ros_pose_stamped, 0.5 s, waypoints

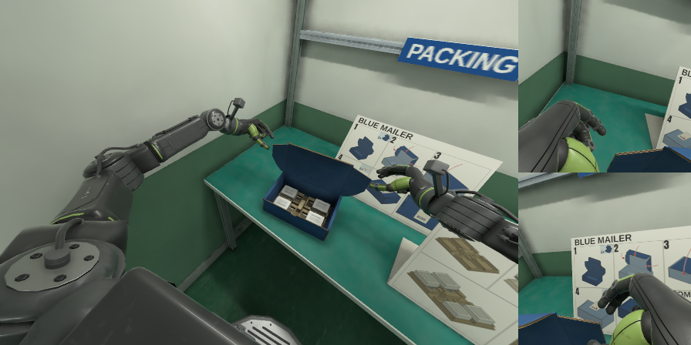R 586 -109 221, 30 69 -66, 94 -32 10, 42, tips 15 18 124, 23 76 125, 6 75 125, -9 40 66, -22 39 59. L 632 264 211, 12 -75 -65, -99 -17 0, 35, tips 15 -12 124, 15 -81 126, 6 -44 74, -10 -40 66, -22 -39 59. Base. Camera 97 37 627, 63 32 -71, 45 -89 0
right_pose: {position: {x: 0.5861, y: -0.1086, z: 0.2214}, orientation: {x: -0.727, y: -0.547, z: -0.361, w: 0.205}}
right_gripper: {position: 0.0419}
right_thumb: {thumb_x: 0.0151, thumb_y: 0.0185, thumb_z: 0.1240}
right_index: {index_x: 0.0233, index_y: 0.0757, index_z: 0.1252}
right_middle: {middle_x: 0.0063, middle_y: 0.0750, middle_z: 0.1249}
right_ring: {ring_x: -0.0094, ring_y: 0.0400, ring_z: 0.0657}
right_little: {little_x: -0.0215, little_y: 0.0395, little_z: 0.0592}
left_pose: {position: {x: 0.6316, y: 0.2640, z: 0.2111}, orientation: {x: 0.695, y: -0.586, z: 0.317, w: 0.271}}
left_gripper: {position: 0.0351}
left_thumb: {thumb_x: 0.0150, thumb_y: -0.0123, thumb_z: 0.1242}
left_index: {index_x: 0.0147, index_y: -0.0813, index_z: 0.1255}
left_middle: {middle_x: 0.0064, middle_y: -0.0436, middle_z: 0.0740}
left_ring: {ring_x: -0.0101, ring_y: -0.0397, ring_z: 0.0655}
left_little: {little_x: -0.0217, little_y: -0.0392, little_z: 0.0593}
base: {forward: 0.0000, left: 0.0000, turn_left: 0.000}

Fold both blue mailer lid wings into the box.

right_pose: {position: {x: 0.5950, y: -0.1154, z: 0.2115}, orientation: {x: -0.744, y: -0.519, z: -0.341, w: 0.246}}
right_gripper: {position: 0.0420}
right_thumb: {thumb_x: 0.0153, thumb_y: 0.0185, thumb_z: 0.1240}
right_index: {index_x: 0.0230, index_y: 0.0759, index_z: 0.1251}
right_middle: {middle_x: 0.0063, middle_y: 0.0749, middle_z: 0.1248}
right_ring: {ring_x: -0.0096, ring_y: 0.0393, ring_z: 0.0657}
right_little: {little_x: -0.0215, little_y: 0.0396, little_z: 0.0590}
left_pose: {position: {x: 0.6316, y: 0.2641, z: 0.2110}, orientation: {x: 0.695, y: -0.586, z: 0.317, w: 0.271}}
left_gripper: {position: 0.0354}
left_thumb: {thumb_x: 0.0151, thumb_y: -0.0119, thumb_z: 0.1242}
left_middle: {middle_x: 0.0064, middle_y: -0.0436, middle_z: 0.0741}
left_ring: {ring_x: -0.0101, ring_y: -0.0398, ring_z: 0.0650}
left_little: {little_x: -0.0213, little_y: -0.0385, little_z: 0.0586}
